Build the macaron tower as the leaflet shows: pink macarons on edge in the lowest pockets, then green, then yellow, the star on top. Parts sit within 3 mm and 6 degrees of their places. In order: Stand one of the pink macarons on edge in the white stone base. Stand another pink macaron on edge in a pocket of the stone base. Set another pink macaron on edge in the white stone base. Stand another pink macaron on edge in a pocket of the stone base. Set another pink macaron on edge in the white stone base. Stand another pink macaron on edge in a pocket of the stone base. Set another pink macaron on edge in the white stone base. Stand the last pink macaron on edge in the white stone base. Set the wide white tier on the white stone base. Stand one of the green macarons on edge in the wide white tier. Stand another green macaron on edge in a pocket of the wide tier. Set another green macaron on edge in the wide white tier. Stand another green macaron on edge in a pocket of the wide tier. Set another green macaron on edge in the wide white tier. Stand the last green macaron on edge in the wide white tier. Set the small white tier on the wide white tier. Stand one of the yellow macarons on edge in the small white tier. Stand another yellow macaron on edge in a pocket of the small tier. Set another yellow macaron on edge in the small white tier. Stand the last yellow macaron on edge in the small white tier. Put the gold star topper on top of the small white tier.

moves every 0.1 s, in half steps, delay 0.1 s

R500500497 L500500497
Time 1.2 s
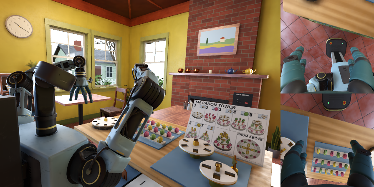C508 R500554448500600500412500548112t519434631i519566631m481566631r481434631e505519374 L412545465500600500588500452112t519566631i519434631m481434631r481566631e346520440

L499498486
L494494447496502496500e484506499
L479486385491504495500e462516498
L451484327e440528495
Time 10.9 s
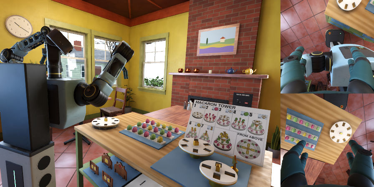C508 R459513527500600500404500529097t519444631i519557632m481557632r481443632e477477455 L357502488500600500594500465112t519566631i519434631m481434631r481566631e292485493

R528588485500434500500t500511500i500489500m500489500r500511500
R526588484500426500500t500511500i500489500m500489500r500511500
R522582482500422500500t500512500i500488500m500488500r500512500
R519576480500422500500t500512500i500489500m500489500r500511500
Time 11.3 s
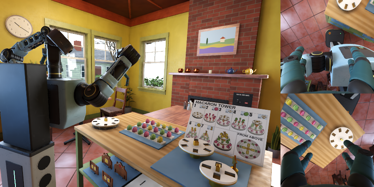C508 R464528525500600500400500491073t519456631i519546631m481546631r481454631e487483452 L358501488500600500594500465112t519566631i519434631m481434631r481566631e292485493

R519572480500424500500t500512500i500489500m500489500r500511500e541532489
R517570479500424500500t500512500i500488500m500488500r500512500e537532489
R517568479500424500500t500511500i500488500m500488500r500512500e537532489
R517566479500422500500t500505500i500489500m500489500r500511500e537536489
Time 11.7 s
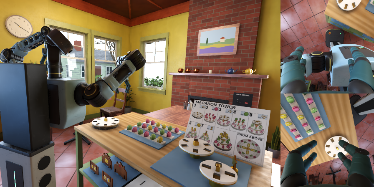C508 R467541522500600500415500448046t519471631i519533631m481533631r481467631e494488450 L357501488500600500594500465112t519566631i519434631m481434631r481566631e292485493

R520564478500422500500t500504500i500494500m500494500r500506500e535536488
R520566478500422500500i500498499m500498499r500502499e533538487
R520564477500424500500t500506499i500493498m500493498r500507498e531538486
R520564477500424500500t500501500i500498500m500498500r500502500e531538486
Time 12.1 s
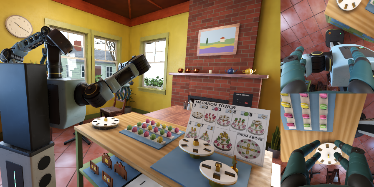C508 R470552519500600500447500415033t519476631i519525631m481525631r481475631e500494448 L358501488500600500594500465112t519566631i519434631m481434631r481566631e292485493

R521564475500422500500e530538484
R524566474500422500500e529538483
R526568475500422500500e528542480
R528568474500424500500e532556480
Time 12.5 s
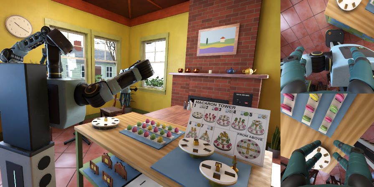C508 R474563515500600500489500401030t519477631i519523631m481523631r481477631e505501445 L358501488500600500594500465112t519566631i519434631m481434631r481566631e292485493

R531572473500424500500
R534576472500422500500
R537580474500422500500
R540584473500424500500e522554473
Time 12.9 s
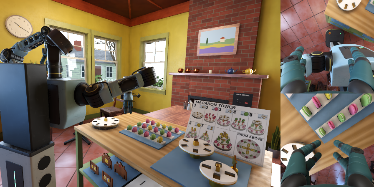C508 R480576511500600500534500406030t519477631i519524631m481524631r481476631e510510441 L358501488500600500594500465112t519566631i519434631m481434631r481566631e292485493

R539584475500430500500e520554472
R538580476500440500500
R531566482501456498500
R522548486501470498500
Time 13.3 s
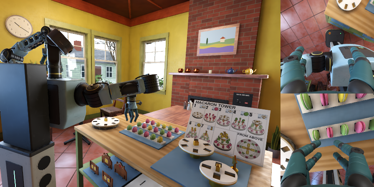C508 R487590507499600499568500426030t519477631i519524631m481524631r481476631e512518437 L358501488500600500594500465112t519566631i519434631m481434631r481566631e292485493

R512526490
hold
hold
hold
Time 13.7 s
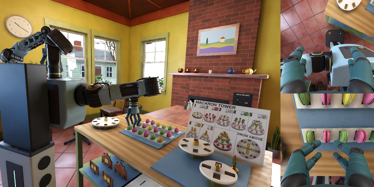C508 R489595506500600500574500433030t519477631i519524631m481524631r481476631e513520436 L358501488500600500594500465112t519566631i519434631m481434631r481566631e292485493

hold
hold
R498498499
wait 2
R497520501
R497540501502498501500e501524512
R497552501
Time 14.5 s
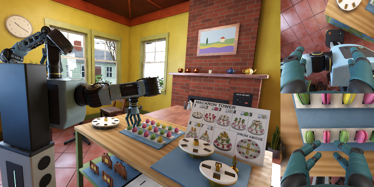C508 R489597506500600500574500433030t519477631i519524631m481524631r481476631e513521437 L358501488500600500594500465112t519566631i519434631m481434631r481566631e292485493

R498548499t500505500i500494500m500494500r500506500
R500538500
R499526497t500506500
R498514499t500502499i500497499m500497499r500503499
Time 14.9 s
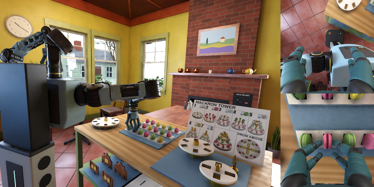C508 R489605506500600500575500434021t519481631i519519631m481519631r481481631e513524438 L358501488500600500594500465112t519566631i519434631m481434631r481566631e292485493

R498506499t500505498i500492497m500493497r500507497
Rt500505498i500491497m500491497r500509497
R499496497m500493498r500507498
R499472497
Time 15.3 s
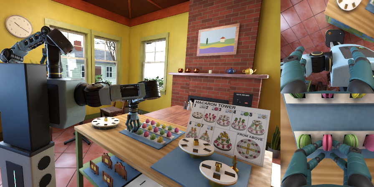C508 R489606506500600500575500434018t519483630i519517631m481511629r481489629e513524439 L358501488500600500594500465112t519566631i519434631m481434631r481566631e292485493

R498446499500502500500
R493426505500504500500
R483424516500508500500
R455442547498520499500
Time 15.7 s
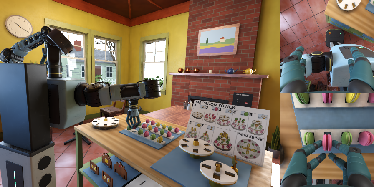C508 R488595507500600501573501432018t519483630i519517631m481510629r481490629e513522437 L358501488500600500594500465112t519566631i519434631m481434631r481566631e292485493

R425464579498532499500e466464601
R396482612498544499500
R378490630500554500500
R370492637502560501500
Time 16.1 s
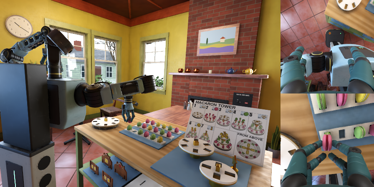C508 R473591524500600499556499417018t519483630i519517631m481510629r481490629e505517457 L358501488500600500594500465112t519566631i519434631m481434631r481566631e292485493

R369496636502560501500
R377500629504554500500
R388506614504542500500
R419520583504528500500
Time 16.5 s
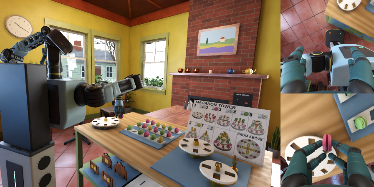C508 R453591546500600499528499404018t519483630i519517631m481510629r481490629e487519480 L357501488500600500594500465112t519566631i519434631m481434631r481566631e292485493

R450528551
R478526523
hold
hold
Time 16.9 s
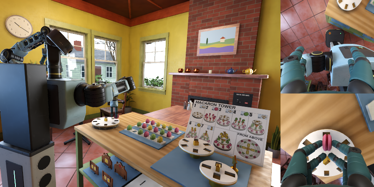C508 R446595553500600499522499402018t519483630i519517631m481510629r481490629e479522485 L357502488500600500594500465112t519566631i519434631m481434631r481566631e292485493

hold
hold
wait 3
R504500497
hold
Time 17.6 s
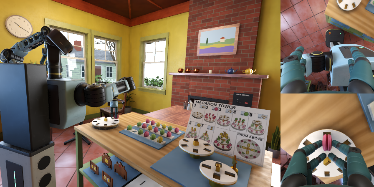C508 R446595553500600500522500402018t519483630i519517631m481510629r481490629e479522485 L357501488500600500594500465112t519566631i519434631m481434631r481566631e292485493

hold
hold
R501512498
R501526498502502501500
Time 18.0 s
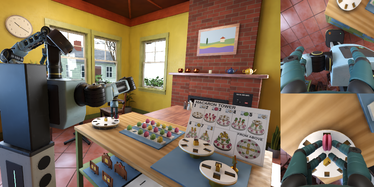C508 R447595553500600500522500402018t519483630i519517631m481510629r481490629e479522485 L357501488500600500594500465112t519566631i519434631m481434631r481566631e292485493

R501530498
R501526498
R501516498
R499510497t500503499i500494498
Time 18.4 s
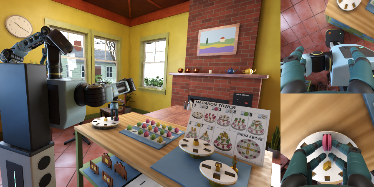C508 R447600553500600501521501402018t519483630i519517631m481510629r481490629e479525486 L357501488500600500594500465112t519566631i519434631m481434631r481566631e292485493

Rt500501500i500498500
R499500497t500499500i500501500m500501500r500499500
R501496498t500497500i500503500m500504500r500496500
R501490498t500495500i500505500m500506501r500494501
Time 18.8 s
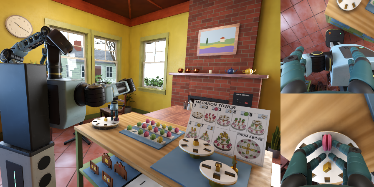C508 R447601553500600501521501402021t519481631i519519631m481511629r481489629e479525486 L357501488500600500594500465112t519566631i519434631m481434631r481566631e292485493

R501470498m500505500r500495500
R504448493500498500500m500507501r500493501e505470494
R525438472500496500500m500507501r500493501e530458475
R552442445500490500500i500501500m500507502r500493502
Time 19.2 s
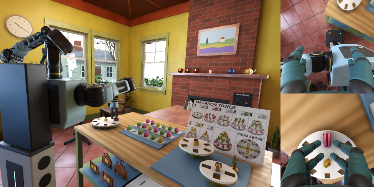C508 R448594552500600501522501402029t519477631i519523631m481518629r481482629e481521484 L357502488500600500594500465112t519566631i519434631m481434631r481566631e292485493

R585464413500482500500
R609486387500474500500t500499500m500503501r500497501
R624504369497466501500
R628510362497460501500
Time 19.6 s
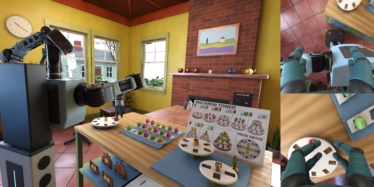C508 R464590535500600502534502406030t519477631i519523631m481522631r481478631e498516468 L357502488500600500594500465112t519566631i519434631m481434631r481566631e292485493

R629512360496456500500m500501500r500499500
R630512359496454498500e571522346
R631512361496454498500e554528340
R630514363496456498500e537538338
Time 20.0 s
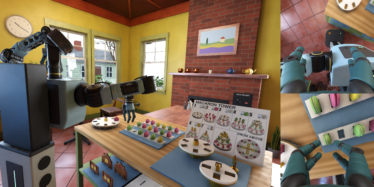C508 R486592513500600502557502418031t519476631i519523631m481523631r481477631e512520442 L358501488500600500594500465112t519566631i519434631m481434631r481566631e292485493

R623514369496462500500
R613512379496468500500
R588510403496478498500
R563508431498486499500
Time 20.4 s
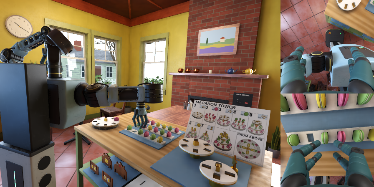C508 R505594493499600501572501431031t519476631i519523631m481523631r481477631e514528417 L358501488500600500594500465112t519566631i519434631m481434631r481566631e292485494

R536504460
hold
hold
hold
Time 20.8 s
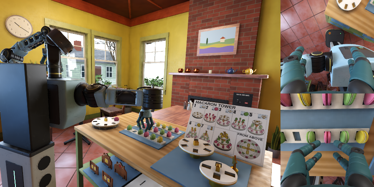C508 R510595488499600500574501433031t519476631i519523631m481523631r481477631e513530412 L358501488500600500594500465112t519566631i519434631m481434631r481566631e292485494

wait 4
R497498501
hold
hold
hold
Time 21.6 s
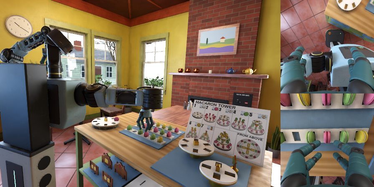C508 R510594488499600500574501433031t519476631i519523631m481523631r481477631e513530412 L358501488500600500594500465112t519566631i519434631m481434631r481566631e292485494

R496520498499498497500
R496542498
R496552498
R498550499500498500500t500504500i500495500m500496500r500504500
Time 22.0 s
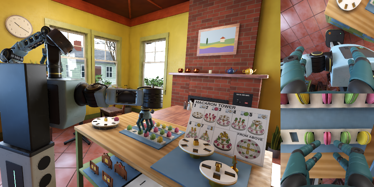C508 R509600488500600499575499433031t519476631i519523631m481523631r481477631e513530413 L358501488500600500594500465112t519566631i519434631m481434631r481566631e292485493

R499538497
R499528497t500504500i500495500m500496500r500504500
Rt500504500i500495500m500496500r500504500
Rt500504500m500496500r500504500
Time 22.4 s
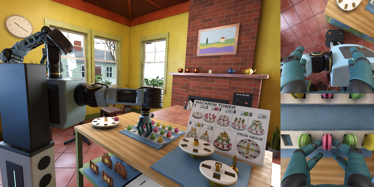C508 R510606488500600499575500434021t519481631i519518631m481519631r481481631e514531414 L358501488500600500594500465112t519566631i519434631m481434631r481566631e292485493

Rt500501500m500498500r500502500
R498496499t500503499i500493497m500494498r500506498
R498472499i500491497m500494498r500506498
R497446501t500506499i500490497m500493498r500507498
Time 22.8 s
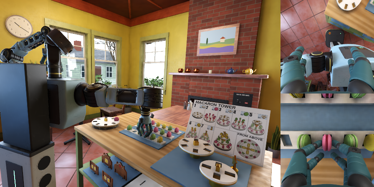C508 R509605488500600499575500434019t519482631i519517631m481514630r481486630e513531414 L358501488500600500594500465112t519566631i519434631m481434631r481566631e292485493

R491426505500492500500
R479424510500482500500t500506498
R451442532500460500500i500492497
R422464555500440500500
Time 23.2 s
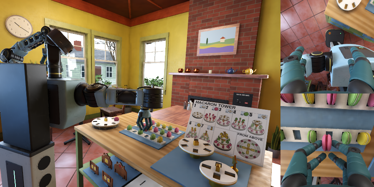C508 R506593490500600500581500441018t519482631i519517631m481510629r481490629e513529414 L358501488500600500594500465112t519566631i519434631m481434631r481566631e292485494

R401484574500420500500
R392492579500408500500
R394496579500400500500e491464614
R398496577502396501500e482466614
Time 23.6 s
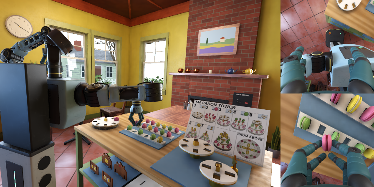C508 R490591503501600499599499487018t519483631i519517631m481510629r481490629e514524432 L358501488500600500594500465112t519566631i519434631m481434631r481566631e292485493

R403496579501396503500
R401496583501396503500
R395496591501396503500
R388498596502398501500
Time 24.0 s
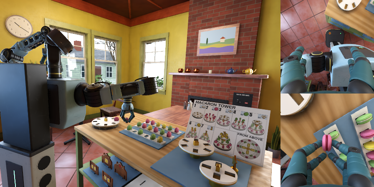C508 R474590517501600499589500546018t519483631i519517631m481510629r481490629e509519451 L358501488500600500594500465112t519566631i519434631m481434631r481566631e292485493

R383502596502408501500
R386508591502422501500e422500613
R413520569504448502500e437508583
R444528542
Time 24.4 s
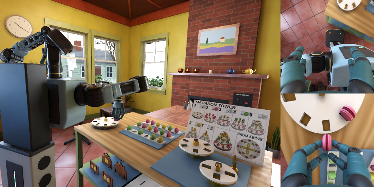C508 R455592532501600499558501581018t519483631i519517631m481510629r481490629e497519471 L357502488500600500594500465112t519566631i519434631m481434631r481566631e292485493

R475526519504490502500
hold
hold
hold
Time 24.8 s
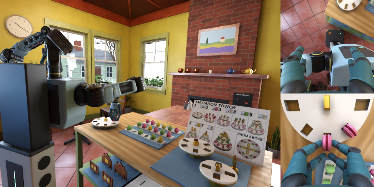C508 R452595535500600500554500584018t519483631i519517631m481510629r481490629e494521474 L357501488500600500594500465112t519566631i519434631m481434631r481566631e292485493

hold
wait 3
R502500496
hold
hold
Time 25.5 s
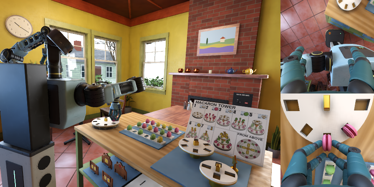C508 R452595535500600500554500584018t519483631i519517631m481510629r481490629e494521473 L357501488500600500594500465112t519566631i519434631m481434631r481566631e292485493

hold
R501512498497500501500
R501526498496500503500
R502530496496500503500
R501526498
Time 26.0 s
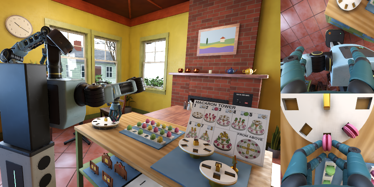C508 R452598535499600499554502584018t519483631i519517631m481510629r481490629e494523474 L357501488500600500594500465112t519566631i519434631m481434631r481566631e292485493

R501516498
R501510498t500504499i500493498
Rt500501500i500498500
R501500498t500499500i500501500m500501500r500499500
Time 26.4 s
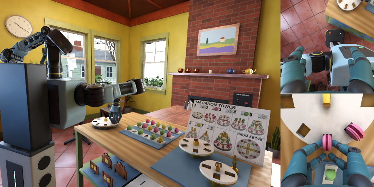C508 R453601535499600498554502584018t519482631i519517631m481510629r481490629e494524474 L357501488500600500594500465112t519566631i519434631m481434631r481566631e292485493

R499496497t500497500i500503500m500504500r500496500
R499490497t500495499i500505499m500506500r500494500
R499472497t500494500i500506499m500510501r500490501
R504452497500502500500t500497500i500504500m500509502r500491502
